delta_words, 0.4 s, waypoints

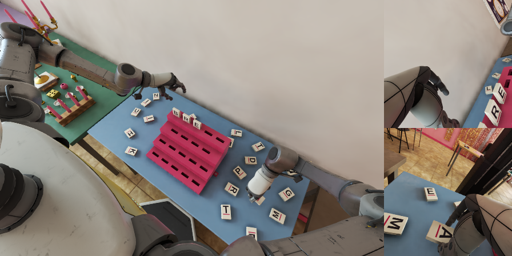R 268 795 170, 12 99 -4, -78 7 -63, 22, tips 14 23 134, 16 75 136, 7 47 72, -11 45 63. L -78 578 567, 40 91 10, -87 42 -28, 35, tips 13 -15 134, 16 -86 136, 7 -47 80, -11 -43 71. Base. Camera 852, -1 83 55, 100 2 0

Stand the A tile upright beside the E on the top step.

R left 48 up 72 away 53 tipaway 24 cw 11 tipleft 7 close 15t501516497i502484496m500500497r500501497 L up 1 near 1 tipaway 0 close 1t500500500m500500499r500500499 B500500500
